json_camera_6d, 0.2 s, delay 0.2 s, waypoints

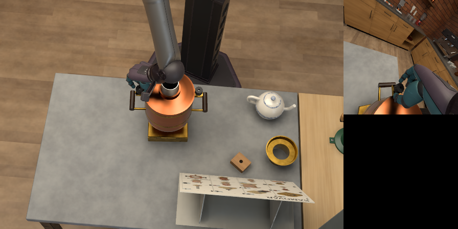R -110 -87 1712, -3 43 90, -84 -50 21, 19, tips 15 23 124, 15 70 126, 7 44 71, -10 40 63, -21 40 57. Base. Camera 2571, 3 -43 -90
{"arm": {"position": [-0.110, -0.087, 1.712], "rotation": [-0.541, 0.751, -0.378, -0.840, -0.500, 0.209], "gripper": 0.019, "thumb": [0.015, 0.023, 0.124], "index": [0.015, 0.070, 0.126], "middle": [0.007, 0.044, 0.071], "ring": [-0.010, 0.040, 0.063], "little": [-0.021, 0.040, 0.057]}, "base": [0.000, 0.000, 0.000]}

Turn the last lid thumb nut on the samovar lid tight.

{"arm": {"position": [-0.110, -0.087, 1.712], "rotation": [0.434, 0.820, -0.373, -0.900, 0.379, -0.214], "gripper": 0.018, "thumb": [0.015, 0.024, 0.124], "index": [0.015, 0.070, 0.126], "middle": [0.006, 0.044, 0.074], "ring": [-0.010, 0.040, 0.064], "little": [-0.021, 0.040, 0.058]}, "base": [0.000, 0.000, 0.000]}
